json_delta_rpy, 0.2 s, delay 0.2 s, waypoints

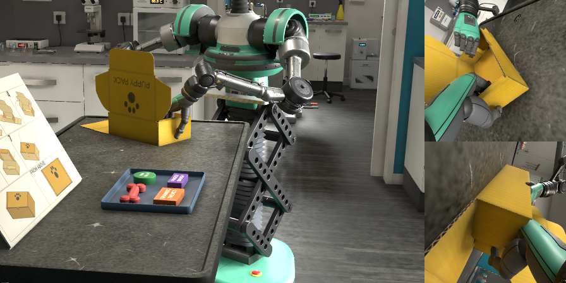R 568 -110 47, 91 1 -41, 0 100 1, 0, tips 17 36 108, 20 50 108, 6 45 63, -10 43 56, -22 42 51. L 542 108 24, 18 1 -98, 3 100 2, 5, tips 14 -39 122, 21 -58 123, 4 -59 124, -12 -60 122, -28 -61 109. Base. Camera 2000 1317 484, -78 -57 -25, -59 81 2

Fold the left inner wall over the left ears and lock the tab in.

{"right": {"position": {"x": 1.6, "y": -0.6, "z": -6.5}, "rotation": {"roll": 0.1, "pitch": -1.7, "yaw": 0.3}, "thumb": {"thumb_x": 3.0, "thumb_y": 21.8, "thumb_z": -15.4}, "index": {"index_x": 4.1, "index_y": -18.0, "index_z": -15.6}, "ring": {"ring_x": 0.3, "ring_y": -0.1, "ring_z": 0.0}, "little": {"little_x": 0.8, "little_y": -0.9, "little_z": 0.8}}, "left": {"position": {"x": 7.1, "y": -3.4, "z": 1.5}, "rotation": {"roll": -0.8, "pitch": -6.7, "yaw": -0.5}, "grip": 0.00, "thumb": {"thumb_x": 0.1, "thumb_y": 0.2, "thumb_z": -0.6}, "index": {"index_x": -0.6, "index_y": 0.6, "index_z": -0.2}, "middle": {"middle_x": -0.3, "middle_y": 0.6, "middle_z": -0.4}, "ring": {"ring_x": -0.2, "ring_y": 0.0, "ring_z": 0.3}, "little": {"little_x": -0.1, "little_y": 0.4, "little_z": 0.0}}}
